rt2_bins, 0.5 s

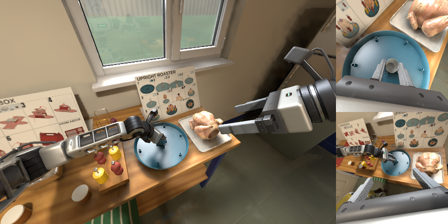R 354 -135 352, 37 63 -68, 80 -59 -11, 110. L 485 84 77, 47 -35 -81, -60 -80 0, 34. Base. Head 6 41. Camera 124 9 557, 75 8 -66, 11 -99 0

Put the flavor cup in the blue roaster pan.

0 128 128 128 128 128 128 0 128 128 121 128 128 128 255 128 128 128 128 128
